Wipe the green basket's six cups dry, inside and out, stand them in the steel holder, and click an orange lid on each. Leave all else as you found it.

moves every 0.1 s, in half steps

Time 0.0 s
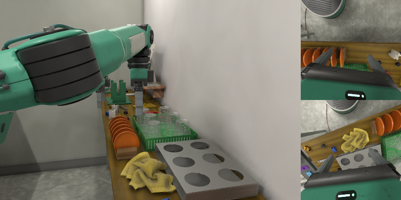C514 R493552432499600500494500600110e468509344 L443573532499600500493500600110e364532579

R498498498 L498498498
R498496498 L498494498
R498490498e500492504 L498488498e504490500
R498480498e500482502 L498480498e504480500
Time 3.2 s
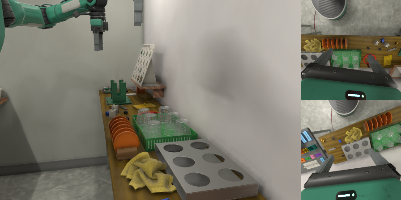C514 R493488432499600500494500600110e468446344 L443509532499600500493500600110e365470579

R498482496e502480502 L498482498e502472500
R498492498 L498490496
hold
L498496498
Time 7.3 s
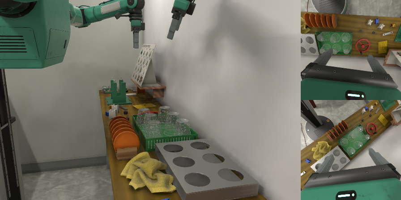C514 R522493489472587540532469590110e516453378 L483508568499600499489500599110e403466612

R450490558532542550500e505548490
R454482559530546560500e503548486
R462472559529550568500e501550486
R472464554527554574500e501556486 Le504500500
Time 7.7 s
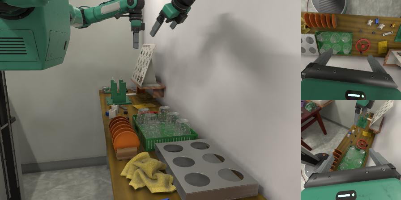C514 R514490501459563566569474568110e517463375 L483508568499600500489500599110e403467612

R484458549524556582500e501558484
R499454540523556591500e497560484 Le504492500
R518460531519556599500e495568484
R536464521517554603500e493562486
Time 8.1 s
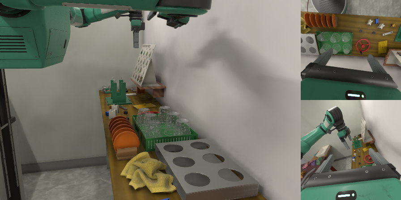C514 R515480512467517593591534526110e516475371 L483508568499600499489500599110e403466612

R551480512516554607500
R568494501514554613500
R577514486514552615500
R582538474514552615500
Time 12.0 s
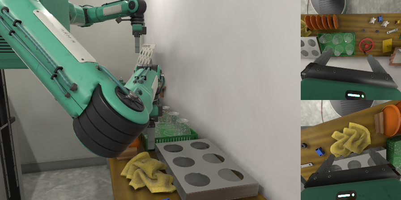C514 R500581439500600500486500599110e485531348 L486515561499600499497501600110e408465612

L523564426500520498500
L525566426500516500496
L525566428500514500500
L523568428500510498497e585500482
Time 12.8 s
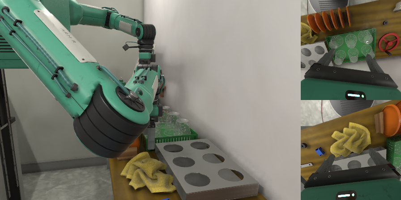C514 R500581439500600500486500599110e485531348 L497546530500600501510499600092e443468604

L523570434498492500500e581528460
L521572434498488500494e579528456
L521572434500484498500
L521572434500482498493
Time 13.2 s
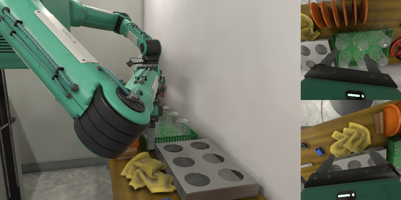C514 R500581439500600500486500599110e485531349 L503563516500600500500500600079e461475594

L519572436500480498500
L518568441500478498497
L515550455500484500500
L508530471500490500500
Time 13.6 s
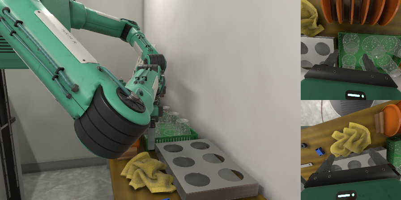C514 R500581439500600500486500599110e485531349 L507576504499600501486499599076e472486583

L503514486
hold
hold
hold
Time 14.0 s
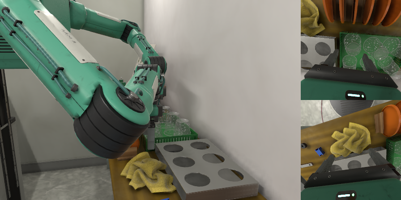C514 R500581439500600500486500599110e485531348 L507578503500600501485499599076e473487582

hold
hold
hold
L496496498
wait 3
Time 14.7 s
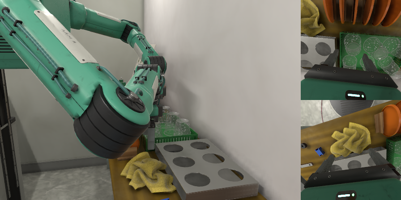C514 R500581439500600500486500599110e485531348 L507577503500600500485500599076e473487582

L496516504e502502498
L495534510500500500497
L495550510
L495556508500500498497
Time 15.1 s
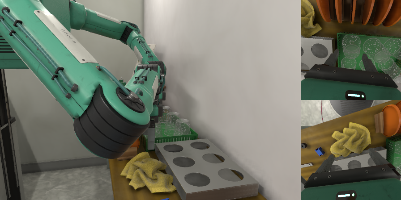C514 R500581439500600500486500599110e485531348 L506584505500600501485499599073e473490582

L496544504
L498524500
L498510498
hold
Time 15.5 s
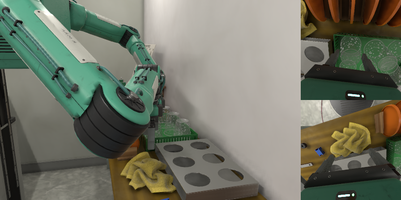C514 R500581439500600500486500599110e485531348 L506591506500600500485500599070e472494581

hold
L498498500500500500497
hold
L498498500500500500497
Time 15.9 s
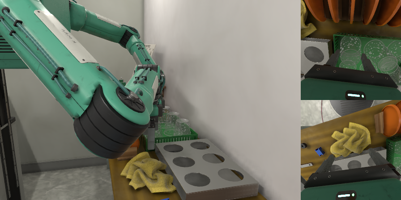C514 R500581439500600500486500599110e485531348 L506591506500600500485500599067e472494581

hold
L498498498500500500497
hold
L498496498
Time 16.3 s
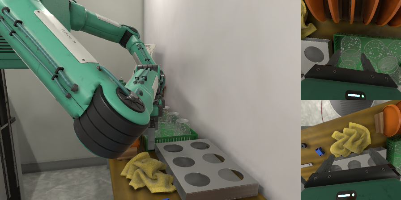C514 R500581439500600500486500599110e485531348 L506591506500600500485500599063e472494581

L498480500500500500497
L498458500e502474506
L498428498e501460512
L500402498500500500497e499450514
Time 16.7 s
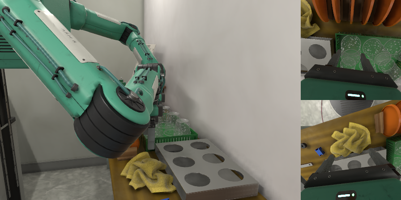C514 R500581439500600500486500599110e485531348 L506582506500600500485500599061e472489583

L498392500e495446516
L498398500
L498420498
L498448498500500500497
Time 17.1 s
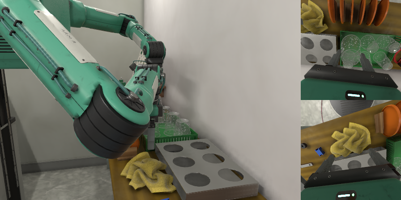C514 R500581439500600500486500599110e485531348 L506561506500600500485500599060e470478587

L498474498
hold
hold
hold
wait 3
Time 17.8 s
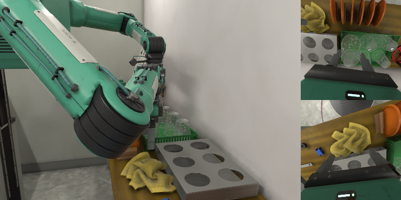C514 R500581439500600500486500599110e485531348 L506558506500600500485500599059e470477587

hold
R498514498500500500488
R496534496500500500460
R494560494
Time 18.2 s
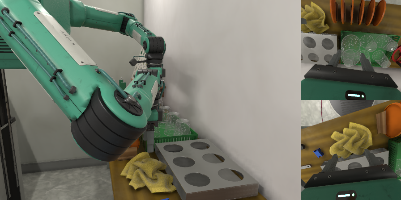C514 R499586439500600500486500599074e484532348 L506558506500600500485500599059e470477587

R494580494500500500476
R496582494e482518503
R496572496e486516505
R498562498e486516507
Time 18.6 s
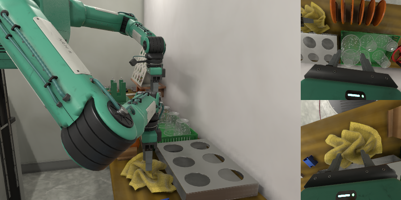C514 R499604438499600500486500599060e480537349 L506558506500600500485500599059e470477587

R498554498e488516507
R498538500e492510507
R498524500
R498512500
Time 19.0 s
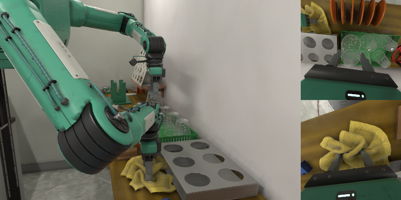C514 R499611438500600500486500599061e478539350 L506558506500600500485500599059e470477587

hold
R498504498500500500490
R498504498500500500490
R498504498502500500490
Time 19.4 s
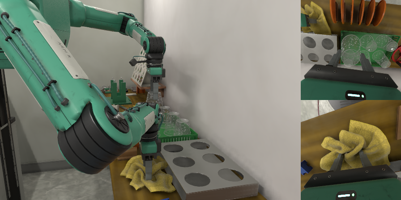C514 R499611438500600499486501599051e478539350 L506558506500600500485500599059e470477587

R496504498502500500490
R496504498500500500490 L498498498
R496504500500500500490
R498504500500500500490
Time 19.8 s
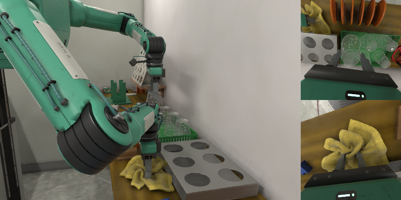C514 R499611438500600500486500599023e478539350 L506558506500600500485500599059e470477587

R498504498500500500490
R496504498500500502490
R496504498500500502490
R498504498502500500492
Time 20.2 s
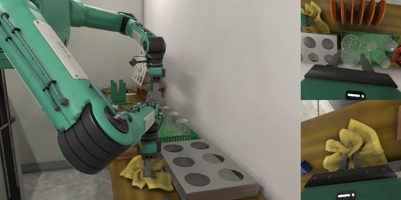C514 R499611438500600500486500599011e478539350 L506558506500600500485500599059e470477587

R498504498502500500493
R496504498500500500495
R496504498500500500494
R496504498500500500495
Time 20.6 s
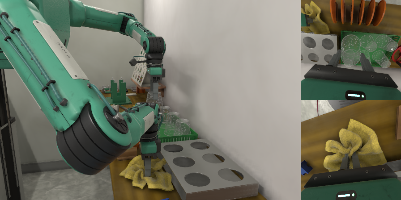C514 R499611438501600500487500599010e478539350 L506558506500600500485500599059e470477587

R498504498500500502495
R496504498500500502495
hold
R498502498
hold
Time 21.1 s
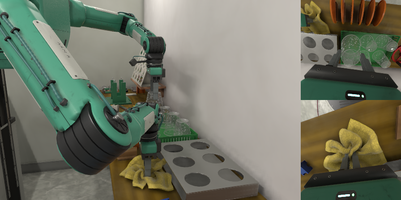C514 R499611438500600500487500599010e478539350 L506558506500600500485500599059e470477587

R496494498
R496480498
R498458498
R498430500
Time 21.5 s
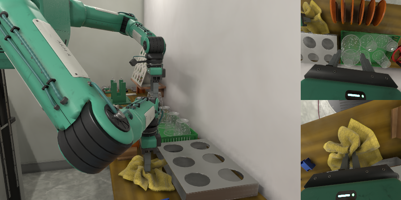C514 R499606438500600500486500599009e478538349 L506558506500600500485500599059e470477587

R498414500e525474492
R498410498
R498422498
R498446500
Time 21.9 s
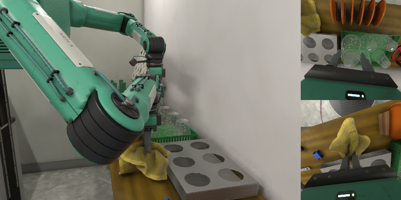C514 R499588438500600500487500599009e483533347 L506558506500600500485500599059e470477587

R498470500
R500486500
hold
R498500498
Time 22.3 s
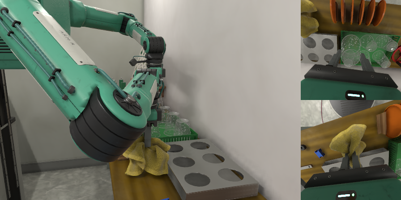C514 R499584438500600500487500599009e484532347 L506558506500600500485500599059e470477587

hold
hold
hold
R498500500
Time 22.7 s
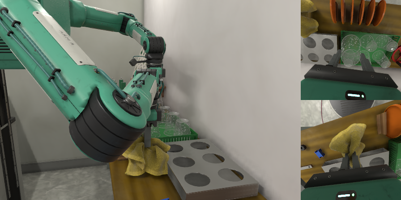C514 R499584438500600500487500599009e484532347 L506558506500600500485500599059e470477587

hold
hold
hold
hold
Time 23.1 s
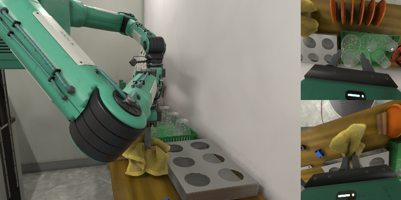C514 R499584438500600500487500599009e484532347 L506558506500600500485500599059e470477587

R496492504504500496500 L498498498496498504500
R495484508511502491500 L498498498489498509500
R493474515519504485500 L498496496481498513500
R493464521524506478500 L496494496475496518500
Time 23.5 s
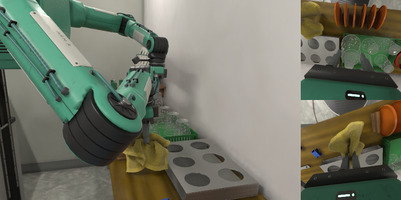C514 R498580441509599510488491599009e482533345 L506558505492599489483509598059e468478589

R492460523528506476500 L496494494471496520500
R492460523528506476500 L496494494469496520500
R494458523528508478500 L498494494469496520500e485512509
R492456525530508478500 L498494494470496522500
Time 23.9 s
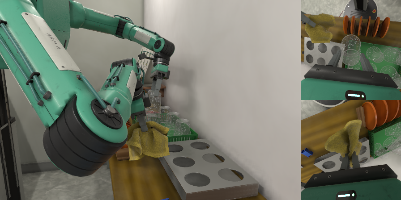C514 R497571446527592529490472596009e477534340 L506557504477591466477529593059e463481592

R492458525530506478500e472506478 L498492494470496522500
R492458523532506478500e470508478 L496492494470496522500
R490458525533506480500e466512480 L496490496471496520500
R490460525535506483500 L498490496471498520500
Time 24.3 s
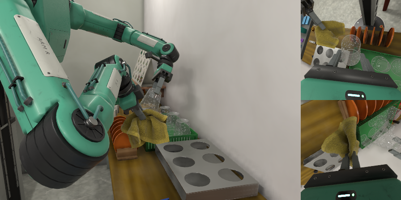C514 R495562452542577548489452587009e470537336 L505555503464576446468545584059e460486593

R490462525537506487500 L498490494469498520500
R488464527537504489500 L498492494470496522500
R488464527538504493500 L498490494472496522500
R488466527538504495500 L496490494472496522500
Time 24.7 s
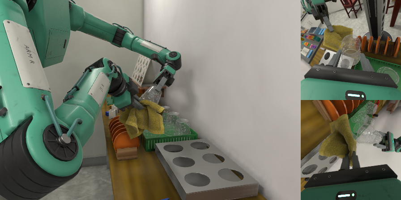C514 R493554458549559565488431571008e461541333 L505553502455555429457556571059e458492593

R488470525538502497500e463514489 L498488496469496520500
R488472525540500501500 L498488496469496520500
R490472525540500503500 L498490496470496522500
R488474525538500503500 L498490496470496522500
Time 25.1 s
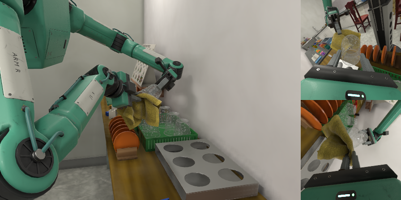C514 R491548465549538578490413549008e452545332 L505551502451528418445563555059e458500591

R488474523538500501500 L498488496472496522500e495546482
R488472523538500501500 L498488496471496520500e488560479
R488472523538500503500 L498490496469496520500e486564475
R492476525536500503500 L498490498471496520500e488558475
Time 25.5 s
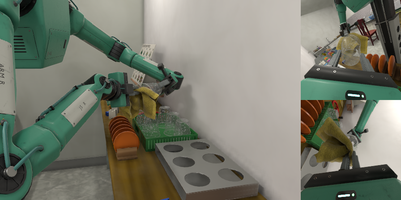C514 R488543470548516586492403523008e440551335 L506549502451501413434564538059e455512587

R507488536524500500500 L498490498479498516500e490544479
R521502545 L498494500487498511500e495532484
R528508550 L500496500492500505500
R526510550
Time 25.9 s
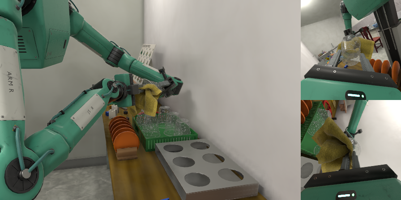C514 R493543480548510587492402516008e439557345 L506548502452490413429563532059e453519584

R521506545 L498498498500500500500
R521504541
R521502541
R521502541e531506542
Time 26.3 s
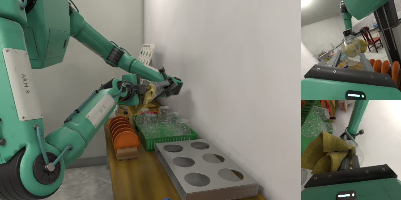C514 R499545490548511587492402517008e445559355 L506548502452490413429563532059e453519584

R521504539502500502500e529504540
R519502537 L498498496505500508500
R512500527 L498498496523504540500e493518490
R507498516 L498496496542508575500e487532485
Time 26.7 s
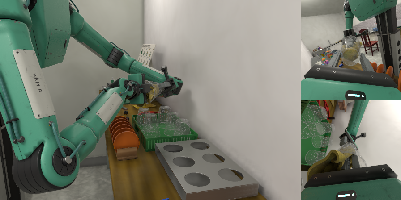C514 R503546497548511587493402517008e450560363 L506548502452490413419542540059e452520583

R502500506 L496496494549510593500e491526487
L498498494551510595500e500510494
L498498494553510594500e504502498
L498498496553510594500e502504496
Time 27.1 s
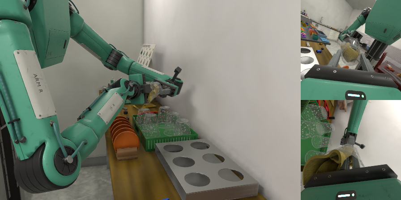C514 R503546498548511587493402516008e450560364 L506548502452490413421462548059e451523582

L498498496553512596500e504502496
R498496496 L498498498551512597500e506498498
R493496486 L498498498553510594500
R488496475 L496498496548510587500
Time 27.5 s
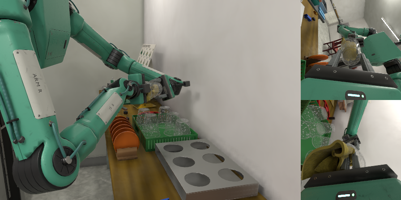C514 R502546497548511587493402516008e450560363 L506548502452490413475407525059e452521583

R477494456 L496496496530506554500
R468492440 L498498498511502519500
R463490434
R463490432e467482434 L498498498500502498500
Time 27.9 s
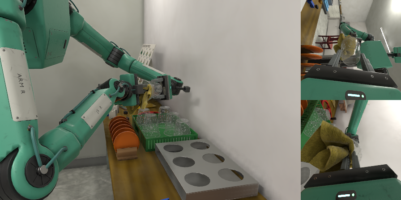C514 R495544484548511587493402517008e443559352 L506548502452490413491402517059e453519583

R458490425e460476425 L498498500504504494500
R456494417502502500500e444472420 L498500502507504489500
R463508410502508500500e416474426 L498500504513508483500
R477526409502514504500e392478444 L498502506518512475500
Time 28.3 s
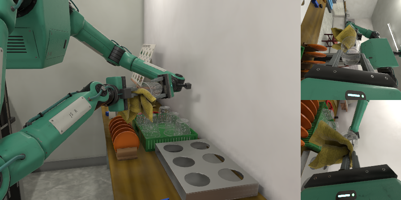C514 R488544468550511586493402517008e430553335 L506548502448498415484402512059e454517584

R502554424505522508500e374496483 L501502508522512472500
R526578440505530510500e371514525 L501504510522512472500
R531588458505528508500 L501504510522512472500
R530586470503524508500 L503504510522514470500
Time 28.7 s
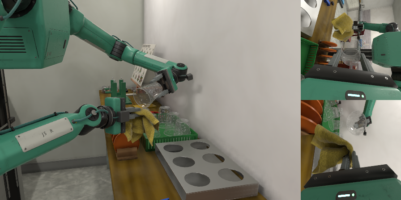C514 R492561454566512575502401514008e404554336 L506549505442527423461408497059e457511586

R523580482502518506500 L504506504522514470500
R517574491502512504500 L506506498520512472500
R514570497 L507508489520512472500
R510564503500502502500 L511510483522512472500
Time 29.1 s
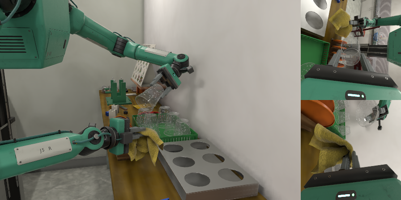C514 R496578452571513570505401513008e393557348 L508551504444551435441420488059e460506586

R510562505500502504500 L512512475522512472500
R513558507500506504500 L514514467522512472500
R517546507502518506500 L513516459522512472500
R519534507505526510500 L515518455522512470500
